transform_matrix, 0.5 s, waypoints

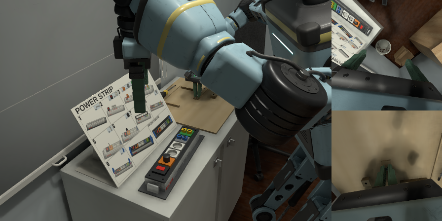R 311 -534 29, 0 0 -100, 90 -43 0, 8. L 509 263 459, 0 0 -100, 0 100 0, 110. Base. Camera 457 838 753, 1 -86 -51, -100 1 -2
right matrix: 0.426 0.905 0.000 0.311 0.905 -0.426 0.001 -0.534 0.001 -0.001 -1.000 0.029; gripper: 0.008
left matrix: -1.000 0.000 0.003 0.509 0.000 1.000 -0.004 0.263 -0.003 -0.004 -1.000 0.459; gripper: 0.110
base: 0.000 0.000 0.000

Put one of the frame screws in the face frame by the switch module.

right matrix: 0.426 0.905 -0.005 0.320 0.905 -0.426 -0.004 -0.513 -0.006 -0.003 -1.000 0.105; gripper: 0.000
